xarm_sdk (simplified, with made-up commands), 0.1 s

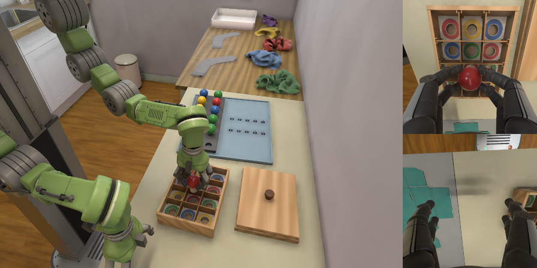R 459 -294 147, 0 0 -100, 0 100 0, 126, tips 18 -74 147, 18 74 147, -18 74 147, -18 -74 147. L 540 -18 124, -1 1 -100, 100 -6 -1, 27, tips 19 21 146, 18 -21 146, -18 -22 146, -18 22 146. Base. Camera 679 -495 784, -17 72 -67, 97 23 0
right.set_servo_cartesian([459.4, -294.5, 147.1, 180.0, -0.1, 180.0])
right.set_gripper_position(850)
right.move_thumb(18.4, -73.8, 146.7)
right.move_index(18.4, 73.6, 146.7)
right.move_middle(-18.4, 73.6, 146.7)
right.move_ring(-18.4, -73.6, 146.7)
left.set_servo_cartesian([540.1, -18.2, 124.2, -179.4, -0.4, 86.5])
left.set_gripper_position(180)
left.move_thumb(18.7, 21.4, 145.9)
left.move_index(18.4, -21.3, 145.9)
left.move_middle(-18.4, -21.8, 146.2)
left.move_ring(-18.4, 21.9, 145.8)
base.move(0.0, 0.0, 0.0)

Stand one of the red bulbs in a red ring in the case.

right.set_servo_cartesian([459.4, -294.5, 147.2, 180.0, 0.0, 180.0])
left.set_servo_cartesian([540.0, -35.3, 118.4, -179.6, 0.1, 86.5])
left.set_gripper_position(81)
left.move_thumb(18.6, 14.8, 144.0)
left.move_index(18.4, -11.5, 143.1)
left.move_middle(-18.4, -11.0, 143.1)
left.move_ring(-18.4, 10.3, 142.0)
